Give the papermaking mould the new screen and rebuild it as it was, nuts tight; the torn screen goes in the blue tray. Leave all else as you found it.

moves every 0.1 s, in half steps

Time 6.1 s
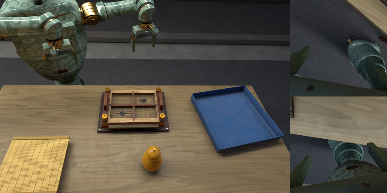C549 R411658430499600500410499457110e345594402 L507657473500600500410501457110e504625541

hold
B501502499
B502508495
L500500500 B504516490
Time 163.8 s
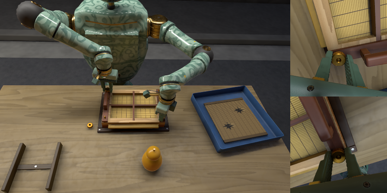C549 R463683416500600499400500510025e402588421 L532683377500600500539500592026e576635433

hold
R501496503500504500510 L499500502500508500510
L499500502500508500509
hold
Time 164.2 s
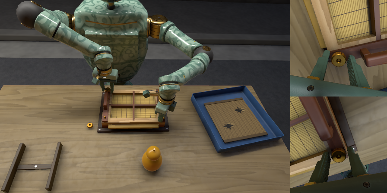C549 R463683416500600500401500510035e402588421 L532683377500600500541499591036e576635433

R500500500
hold
hold
R499498502 L499496502
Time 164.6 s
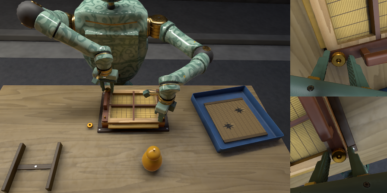C549 R463683416500600500401500512035e402588421 L532683377500600500543500590035e576635433

R499494502 L499494502
R497490501500498500500 L502490501500498500500
R492480499500488500500 L509480504500496500500
R483472495500474500500 L518470508500494500500
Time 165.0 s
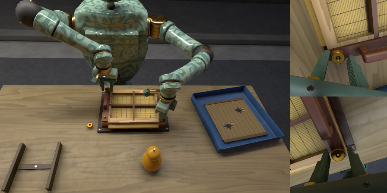C549 R462681416500600500400500508035e400588422 L533681377500600500542500591035e577633433

R468470484500454500500 L529468519500490500500
R458474471500436500500 L539472532500486500500
R459484454500424500500 L541484548500482500500
R461494438499416502500 L541496563500480500500
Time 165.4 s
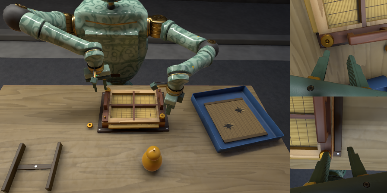C549 R455675409501600500407501463035e387593420 L540675384500600500532500595035e584630440

R466504427499414502500 L536504574502480501500
R470510422499414502505 L529510580502480501505
R476518423497412501500 L521516578502478501500
R483522428497412501500 L514524575502478501500
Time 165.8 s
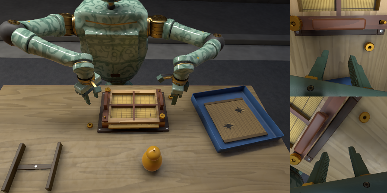C549 R449677395500600501442501418040e380607415 L546677398500600499519501598040e594630455

R492528431497412501500 L507530570503480499500
R498534434497414501500 L502534566503480499500
R500534439497420501500 L500534561500482500500
R500530448497428501500 L501532555500484500500
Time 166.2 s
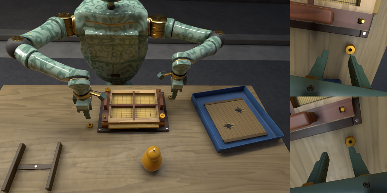C549 R447684378500600501512501401040e382621411 L548684415500600499502501600040e599633466

R502520464498448499500 L501522539502488501500
R503514477498468499500 L498514525502492501500
R503506488498484499500 L499506513
hold
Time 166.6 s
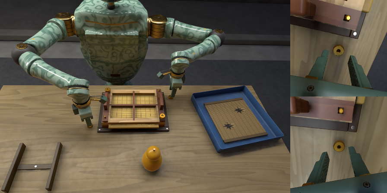C549 R447688372500600501539500408040e385626410 L548688421500600500495500600040e600634470

hold
hold
R499506502 L500506500
R497516501 L500514500
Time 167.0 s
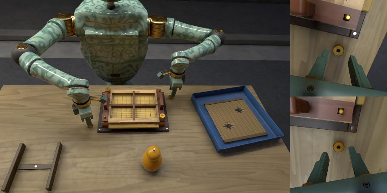C549 R447688372500600500539500408040e385627410 L548689421500600500495500600040e600634470

R498526499 L498526499
R500534500 L498534499
R499534502 L500534500
R499530502 L500528500
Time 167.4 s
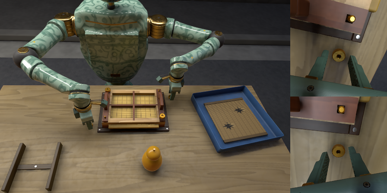C549 R447695372500600500539500408040e385631409 L548695420500600500495500600040e600636470

R499520502 L500518500
R500510500 L500510500
hold
hold
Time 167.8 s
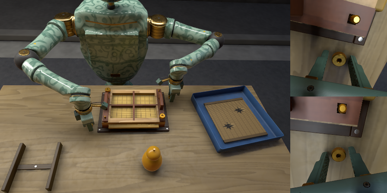C549 R447698372500600500539500408040e385633409 L548698420500600500495500600040e600637469

R499500502499500502472 L499500502500500500472
hold
R500498500500500500500
hold
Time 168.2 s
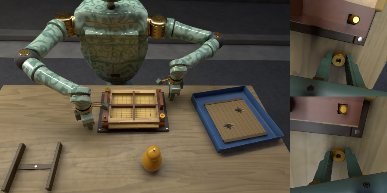C549 R447698372500600500539500408026e385633409 L548698421500600500495500600026e600637469

hold
hold
R499494502 L502494501
R499488502500496500500 L500488500500496500500
R501476503500482500500 L499476502500482500500
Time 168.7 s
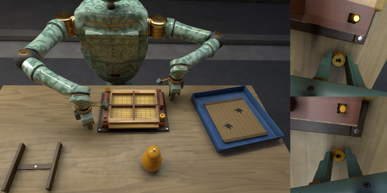C549 R447697372500600500540500408026e385632409 L548697420500600500494500600026e600637470

R502462501500464500500 L497464501500464500500
R504450502500436500500e499480502 L496450500500440500500
R506442502500414500500 L493442501500418500500
R506438502500400500500 L493438501503404499500
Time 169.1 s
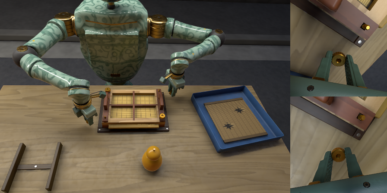C549 R448687372500600500576500435026e385629410 L547687420500600499452501588026e600633469

R506438502500392500500 L493438501503394499500
R510444502499390502500 L489442500500390500500
R518452503499390502500 L483448499500390500500
R528464505500390500500 L473462497502392501500
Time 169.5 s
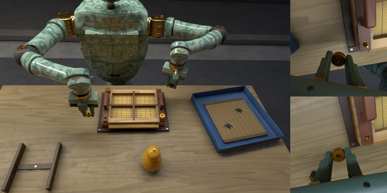C549 R450674373500600500599500512025e388628409 L544675420500600500403501526026e599627467

R535474504500388500500 L465474496502390501500
R540484504500390500500 L458484495500390500500
R545488506500392500500 L454488496500392500500
R543490507500400500500 L457490495500400500500e478458469
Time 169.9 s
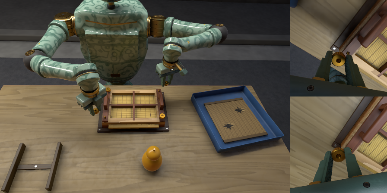C549 R459670374500600500557500582025e397632407 L535670419501600500415501447026e595620459

R536492507498412499500 L463490495500412500500e479462474
R526494505498436499500 L473492497499436502500
R516496503500460500500 L482496501499462502500
R507498503500482500500 L491496501500482500500
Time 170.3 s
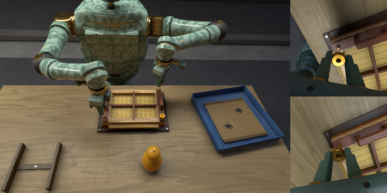C549 R465669374500600500509500600025e403635407 L529669418500600500451500413026e591614455

L497498501
R499500502500500500500
hold
hold
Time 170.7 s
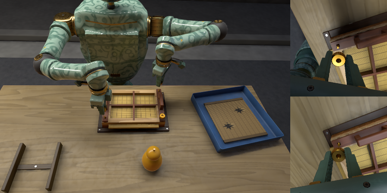C549 R465669375500600500507500600025e404636407 L529669418500600500453500411026e591614454

R500506500 L499506502
R500514500 L499514502
R502526501 L502526501
R503532503 L504532502
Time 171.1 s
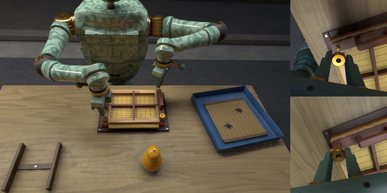C549 R465672375500600500507500600025e404638407 L529672418501600500453500412026e591616454

R501532503 L503532503
R500528500 L501528503
R500522500 L499522502
R499514502 L500514500
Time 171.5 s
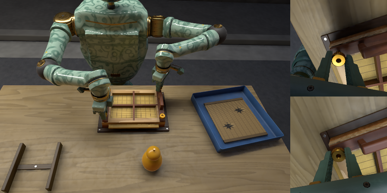C549 R466679375500600500507500600025e404643408 L529679418501600500453501412026e592619454

R499508502 L500508500
R500504500 L499504502
R500502500
R499500502
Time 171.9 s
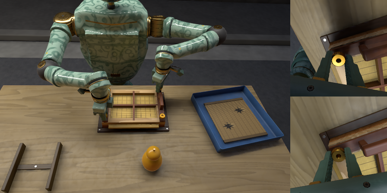C549 R466680375500600500507500600025e404644408 L529680418501600500453500412026e592620453

hold
hold
R499500502 L500502500
R499504502 L500504500
R498508499499504502500 L499508502500504500500
